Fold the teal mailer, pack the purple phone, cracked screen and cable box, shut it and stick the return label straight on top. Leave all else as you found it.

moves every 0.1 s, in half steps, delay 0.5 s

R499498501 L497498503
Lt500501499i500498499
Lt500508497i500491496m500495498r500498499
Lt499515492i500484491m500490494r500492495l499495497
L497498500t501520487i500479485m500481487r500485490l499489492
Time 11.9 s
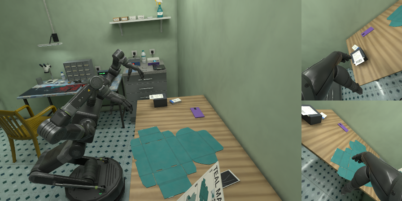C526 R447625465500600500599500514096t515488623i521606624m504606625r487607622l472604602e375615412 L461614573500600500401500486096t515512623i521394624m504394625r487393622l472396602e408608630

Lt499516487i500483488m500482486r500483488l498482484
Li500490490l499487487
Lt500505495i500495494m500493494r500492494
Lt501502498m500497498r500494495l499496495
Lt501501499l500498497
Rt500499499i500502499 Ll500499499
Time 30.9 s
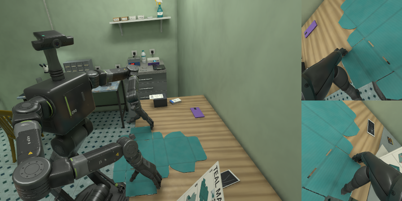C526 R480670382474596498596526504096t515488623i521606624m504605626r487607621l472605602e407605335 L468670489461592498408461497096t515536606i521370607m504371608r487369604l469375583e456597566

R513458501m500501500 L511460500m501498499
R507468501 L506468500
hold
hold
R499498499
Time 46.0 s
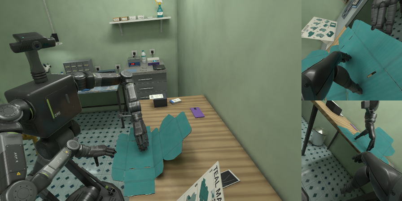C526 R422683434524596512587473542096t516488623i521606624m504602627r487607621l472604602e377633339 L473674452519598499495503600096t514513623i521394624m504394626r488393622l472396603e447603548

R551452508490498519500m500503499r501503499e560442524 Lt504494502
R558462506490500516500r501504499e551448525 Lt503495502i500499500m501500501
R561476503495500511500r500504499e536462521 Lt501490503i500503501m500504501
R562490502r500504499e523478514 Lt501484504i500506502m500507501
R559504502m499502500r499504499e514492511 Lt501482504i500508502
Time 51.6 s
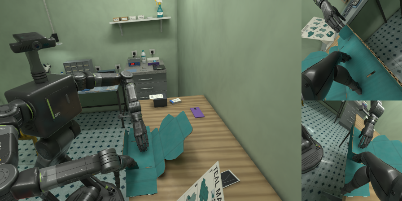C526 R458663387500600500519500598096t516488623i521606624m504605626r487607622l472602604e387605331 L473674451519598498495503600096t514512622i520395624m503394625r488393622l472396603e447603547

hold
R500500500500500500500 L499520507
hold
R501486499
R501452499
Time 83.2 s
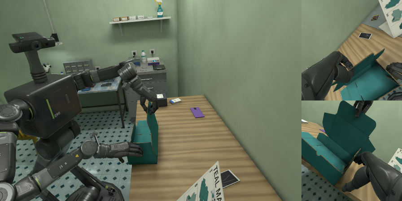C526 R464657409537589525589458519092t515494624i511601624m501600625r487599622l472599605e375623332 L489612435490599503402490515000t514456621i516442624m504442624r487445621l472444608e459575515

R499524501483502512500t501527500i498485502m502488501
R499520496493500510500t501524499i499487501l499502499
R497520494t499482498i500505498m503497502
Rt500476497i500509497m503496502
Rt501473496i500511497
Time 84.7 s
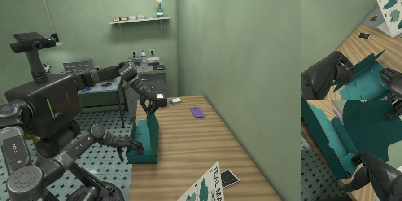C526 R463661415527596492591478535091t515495624i521598625m505602625r487600621l473596607e392618340 L489612435489599502402489518000t515456621i516443624m505443624r487446621l472444608e459575516

Rm498489500 L514506514501508501500
Rr500496501 L513506513
Rm498489500 L507506507501504501500i497523489m500507497
Rm498489500 L503504500t499470483i495523489r500501500
hold
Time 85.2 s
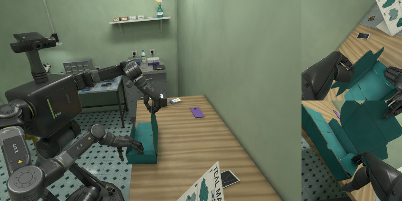C526 R463661416527596492591478535089t515495624i521598625m505600626r488600621l472596606e392617340 L493613439488599503404487524000t516455620i516442624m505443624r488447621l472444608e459575520

Rm498489500
Rm498490501 Lt499472483r500499500
hold
R497510497494502509500l500502499
R497504503487502507500 Li498525488r500503499
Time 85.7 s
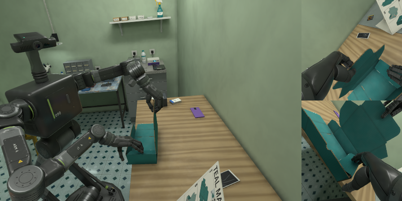C526 R463661416527596492591478536089t515495624i521598625m505599625r488599621l472597606e392617340 L496613441487599504405487528000t519455620i520442625m504445624r488449621l472444608e458576522

R496500507483498506500
R496498510482492505500
R494502509482484505500r500502500 Lt499472483r500500499
R496508507482474502500t500501500i500499500
R497512503489466503500m501498500r500502499
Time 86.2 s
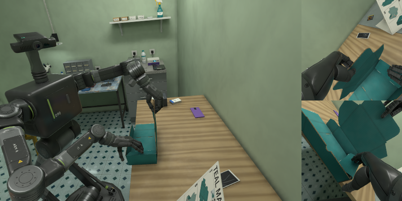C526 R463661416526596491591478536088t515495624i521598625m504598625r487599622l472597606e393617340 L496613442487599504405487528000t519454621i522441625m504445624r488448621l472444608e458576522

R501510496497464506500t500502500i500499500r500500499l499501500 Lt498473484r501503499
R503508491502462507500i500499500m502501500
R504504490502462507500t500502500r500499500l500499501
R507502490503462508500t500502500i500498500m501502500r500498500e497456483
R511502491504464510500t500502500i500499500m501500500l501500500e504450487
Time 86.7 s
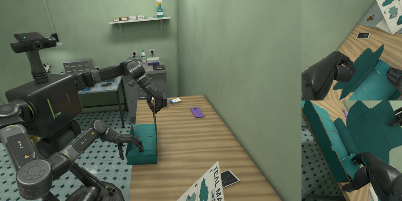C526 R463661418527594480586486548084t515495624i521598625m502591626r488597622l473597606e398614343 L496613441487599504405487528000t518454621i520441625m504445624r488449620l472444608e458576522

R513500493504466510500t500502500r500496500l500498501e513450498
R514498494504468510500t500511501i500496501m500496500r500494500l500496501
R517496494506466511500t501523500i500489501m500493500 Lt497472483m501508496r500502499
R520498494504468513500t502535496i500482500m500489499r500495500l500496502
R520498494503468511500t502533494i500481499m500488499
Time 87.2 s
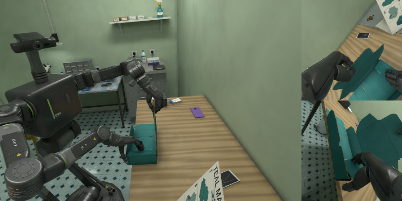C526 R464663417528595488567490574081t515498624i521596625m504592625r488597621l473596607e396607338 L496613441487599504405487528000t518454621i520441625m504445624r488449620l472444608e458576522

R517500497502468513500t499488500i500499499m499497500r500495500l500496501
R514498503503468514500t498479501l499498500
R514500503503468514500t498482501i500500499m499496501r500491500l499495500
R513502501502468516500t499494500i500501499m500498501r500497500l499497500
R513502501500470514500t500501500i500499500m500500501l500498500 Lt496473483i499526487m500507496
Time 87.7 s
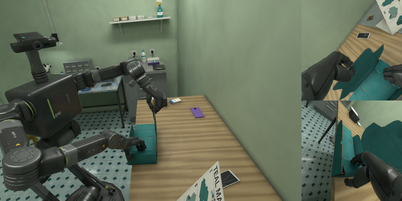C526 R469663416521598500543491590050t516521624i521585626m505587625r488590621l473591608e399596339 L496613441487599504405487528000t518454621i520441625m505445624r488449620l472444608e458576522

R510504501499474513500t500503500i500499500m500499500r500497500l500495500
R507506501496480510500t501509499i500495500m500497499r500493500l500493500
R503506500492490506500t501508500l500494500e522490527
R500508497487496502500
R499506496490500502500
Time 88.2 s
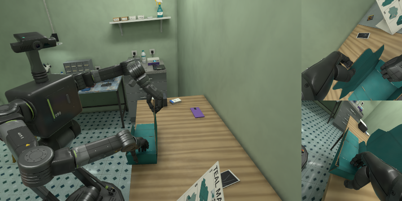C526 R472663416508599506517492598057t515509624i521581625m504581625r488581621l472585609e405602346 L496613441487599504405487528000t518454621i520442625m505445624r488449620l472444608e458576522

R497504497494500500500t500504499i500495500m500496500r500496500l500496500
Ri500495500m500496500r500499500
Ri500495500m500496500l500496500
Rt499497501i500500501m500499501r500504500l500504500
Rt499496501r500503500
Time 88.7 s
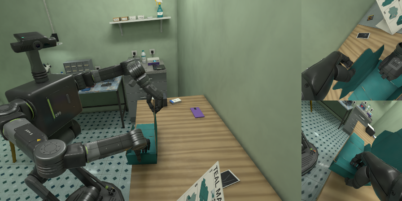C526 R474664416500600502503498600047t516518624i521578625m504580625r488575621l472578609e411602353 L496613441487599504405487528000t518455621i521442625m505445624r488449620l472444608e458576522

Rm500499500 Lt495473484i499526487r500502500
R499502499t500499500i500498500m501497500r500499500l500501500
R497514500494500500500i500498499
R496524499492498500500t500502500i500497499m500498500r500497500l500496500 Lr500499500
R494530500490498502500t500507499i500495499m500499499r500494500l500494500
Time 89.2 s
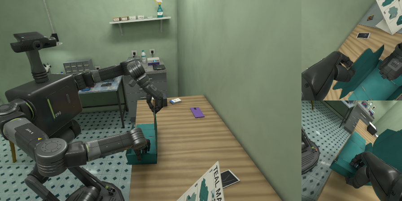C526 R474665416500600500503500600041t516521624i521576625m504577625r488575621l472574609e411602354 L496613441487599504405487528000t518455621i521442625m505445624r488449620l472444608e458576522

R494526500492498500500t500508499r500495500
R497518500497500500500i500496500m500499500l500497500 Lt495473484i500525488m500507497r501503499
Rt500504500i500497500m500498500l500498500
R500504497506500500500t500503500i500497500l500498500
R500502497506500500500t500503500i500496500m500498500l500498500
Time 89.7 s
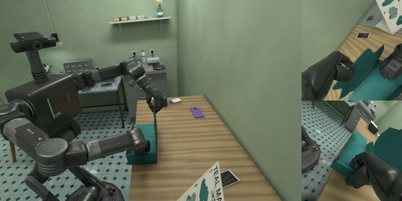C526 R474667416500600497503503600042t515518624i521575625m504576626r488575621l472578609e412602355 L496613441487599504405487528000t517455621i520442625m505445624r488449621l472444608e458576522

R501502496506500500500t500503500i500496500m500497500l500497500 Lr500501500
R501500496504500499500t500503500i500496500
R501502496504500499500t500504499i500495499m500497500r500499500l500497500
R500500497t500505499i500493499m500497500l500497500
Rt501506499m500497500
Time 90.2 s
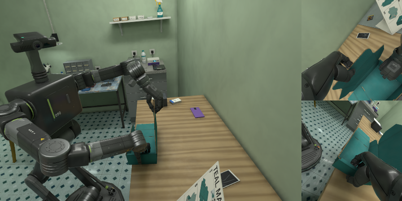C526 R474671415500600496502504600031t515527623i521571625m504574625r488571621l472572609e412604356 L496613441487599504405487528000t517455621i520442625m505445624r488449621l472444608e458576522

R497498497t501506499i499493499m500497500r500499500l500498500
R499498496t501508498i499492498m500496499l500498500
R499498496t501509498i499490498m500495499r500499500l500498500
R499496496t501510497r500499500
Rt501511496i500489497m500495498l500499500
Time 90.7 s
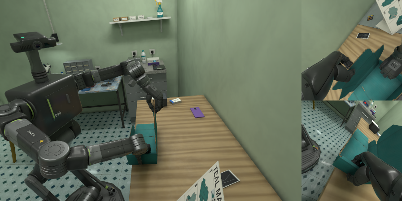C526 R474672415500600500502500600023t515531623i521568625m504570625r488570621l472567609e411606355 L496613441487599504405487528000t517455621i519442625m505445624r488449621l472444608e458576522

R499496496t501512496i500488497m500494498r500498500l500498500
Rt502513496i500487497
Rt502514495m500494498
Rt502515495i499487496m500494498r500498500
R499500499t502516494i499487496m500494498l500499500 Lt494473484r500500499
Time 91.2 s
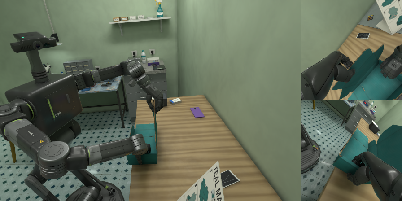C526 R474672414500600500502500600020t515533623i521567626m504568625r488569621l473565609e411606355 L496613441487599504405487528000t517455621i519442625m505445624r488449621l472444608e458576522

R497502500t502517494i499487496r500498499l500498500
R497502500t502517493i499487496m500495498r500498499
Rt502518493i499487496m500495499 Lr501503499
Rt503519493i499487496l500498500
Rt503519493i499487496m501495499r500499500
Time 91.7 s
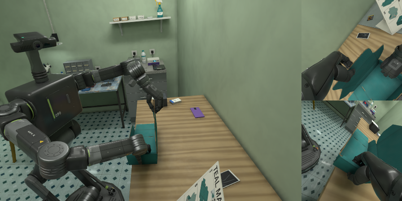C526 R474672414500600500502500600015t515535623i522565625m504566625r488566621l472563609e411606355 L496613441487599504405487528000t517455621i519442625m505445624r488449621l472444608e458575522

Rt503521491i500486495m501495498
Rt502519491i500486495m500495498r500499500l500498500
R499496504t503521491m500494498r500499500
R499494504t503522490i499485494r500499500
R497490503t503524489i499484494m500494498r500498500l501498499
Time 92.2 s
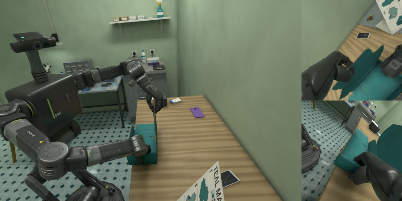C526 R474672413500600500502500600008t515538622i521561624m504562624r488564620l472561609e411606355 L496613441487599504405487528000t516455621i519442625m505445624r489449621l472444608e458576522

R499486501t503525488i499483493m500493497l501497499
R500486500
Rt503527486i498481492m501491496r500498500l500499500
hold
Rt503529485i497479492r500498500l500498500
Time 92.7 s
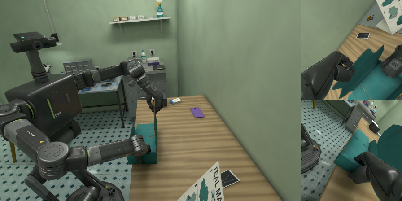C526 R474672414500600500502500600004t516540622i521559625m504560624r488562620l472559609e411606355 L496613441487599504405487528000t516455621i519442625m505445624r489449621l472444608e458576522

hold
Rt503531483i498478491m500490496r500497499l501497499
Lt495473484r500502499
Rt504534481i500477489m500489495r500497499
hold
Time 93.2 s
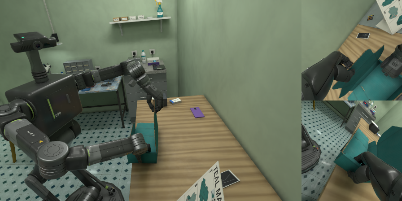C526 R474671414500600500502500600004t517541622i522559625m505560624r488560621l473559609e411605355 L496613441487599504405487528000t516455621i519442625m505445624r489449621l472444608e458576522

hold
R494496497500498500500 L490504502499496501500
R490498496500492500500 L482504502499492501500
R487498496500490500500 L477504503501490501500
R486498495500490500500 L476504505501490501500
R486498495500490500500 L476504505501488501500
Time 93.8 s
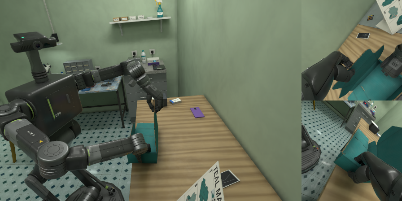C526 R474671414500600500502500600003t516541622i523558625m504559624r488559621l473558609e411605355 L496613441487599504405487528000t516455621i519442625m505445624r489448621l472444608e458576522

R487500493500490500500 L477506506501488501500
R490500496500492500500t502533481i496475488m500489495r500498500l499500500e501494499 L485506504
hold
hold
Rt502531482i498474488r501497499l500499500
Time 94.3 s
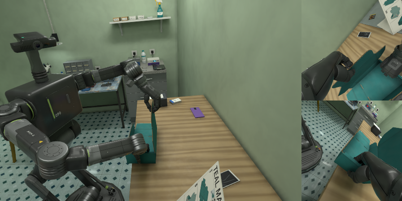C526 R472671413500600500496500600003t517541622i524559626m504559624r488559620l473557609e410606354 L493613442487599503404487523000t516455621i519442625m505445624r489448621l472444608e458575522

Li500523489
R497496497t500518491i499485494m501494497r500498500 Lt496484492i500513495m500504498r500502499
R497494497t500502500i499499500m500499500r499500500l500501500 L497502503t500498500i500501500m500501500r500501500
Rt500499500i499501500m500501500r499501500l500502500 Lt500501500i499499500m500499500r500499500l500499500
R499494496t500499500i500501500m500502500r500502500l500503500 L499502501t500501500i500499500m500498500r500498500l500498500
R497484500500504500500t500501499i500499499m500500499r500501500l500501500 Lt499501499i500498500m500497500r500497500l500497500
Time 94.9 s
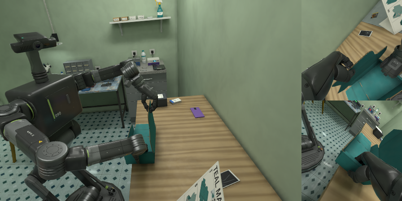C526 R471671413500600501491499600003t517542622i522560626m504559624r488558621l473556609e411605354 L490613442487599503403487518000t515456621i520443625m505444624r489447621l472444608e458575522

R499460507500512500500t500500499i500500499m500500499r500501500l500501500 Lt499501499i500497500m500497500r500497500l500497500
R500440511500516500500t499493500i500505499m500506500r500506500l499507500 L500482500t499506500i500495500m500496500r500494500l500494500
R500434508500518500500t499489501i500507500m500509501r500508500l500509500 L506448500t500514502i501489500m500490501r500491500l500488501
R501442496500514500500t499489501i500504500m500506501l500508500 L514428511500498503500t500510502i501495500m500494501r500491500l500492501
R503454480t499494501i500500501m500501500r500502501 L529434533499494510500t500512502i501492500m500491501r499489500l500490501
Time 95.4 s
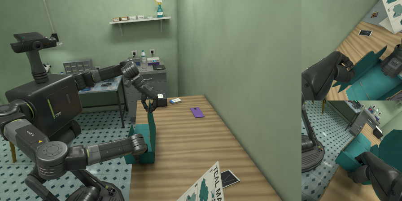C526 R471670413500600500491500600008t517540623i521563626m504561625r487559621l473559609e411605354 L490613442486599503403486518002t516459622i519441625m505443624r489445621l472443608e458575522

R505468474i500498500m500497500 L536454555500492517500t500513501i501490500m499489500r499486500l500489500e492480517
R503486483 L538478570502490521500t500517501i500485500m499484500r499484500l500486500
Rm500499500 L529502573503490520500t500519500i500483500m500483500r500483500l500483499
R499498501 L512530571502492513500t500519500i500483500m500482500r500483500l500484498
L498550565502496507500t500519500i500483500m500482500r500482500l500485496
